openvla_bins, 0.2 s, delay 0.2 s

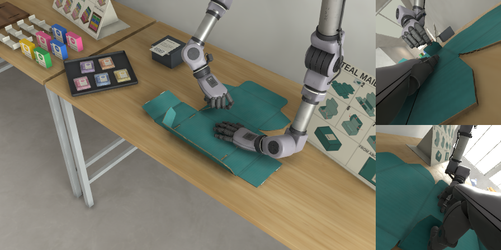R 111 -66 1650, 5 77 63, 72 41 -55, 29, tips 15 16 109, 24 77 109, 5 43 74, -11 40 67, -27 38 60. L 180 81 1623, -30 49 82, 66 72 -19, 30, tips 56 -104 74, 30 -144 96, 5 -154 101, -20 -147 95, -45 -123 84. Base. Camera 1915, 0 -74 -67

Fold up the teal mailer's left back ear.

108 101 123 130 126 130 76 128 128 128 128 128 128 128 128 128 128 128 128 128 128 128 128 128 128 128 128 128 41 128 128 128 128 128 128 128 128 128 128 128 128 128 129 128 128 128 128
